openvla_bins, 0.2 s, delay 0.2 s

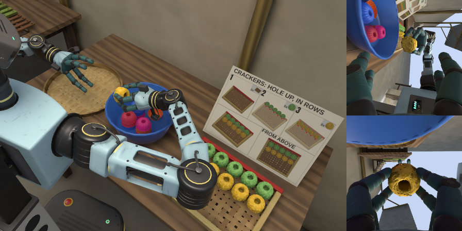R -178 -72 974, -84 -14 53, -49 62 -61, 37, tips 19 -27 131, 19 26 131, -19 26 131, -19 -27 131. L -323 -148 1009, 84 53 -8, 26 -54 -80, 112, tips 19 66 131, 19 -65 131, -19 -65 131, -19 66 131. Base. Camera 908, 6 -66 -75

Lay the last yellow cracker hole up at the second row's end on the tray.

153 146 127 113 146 115 51 128 128 128 128 127 127 128 128 128 128 128 128 118 124 135 143 110 148 255 128 128 128 128 128 128 128 128 128 128 128 128 128 128 128
